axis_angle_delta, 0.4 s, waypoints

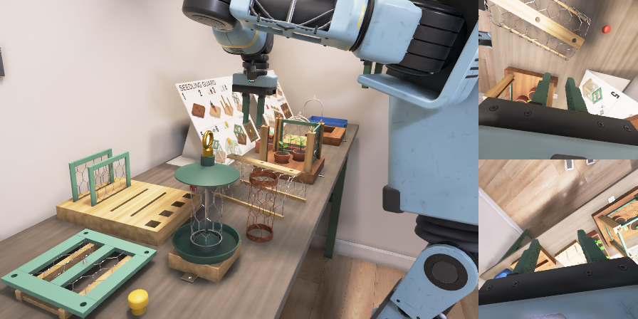R 330 -290 1121, 0 0 -100, -1 100 -1, 66. L 432 172 1034, 1 -1 -100, 91 41 0, 28. Base. Camera -199 844 1225, 67 -67 -32, -69 -72 4

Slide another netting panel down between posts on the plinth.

right position: 0.0 0.0 0.0
left position: 3.9 13.8 -1.0; rotation: 0.69 0.03 0.73 0.7
base: 0.0 0.0 0.0
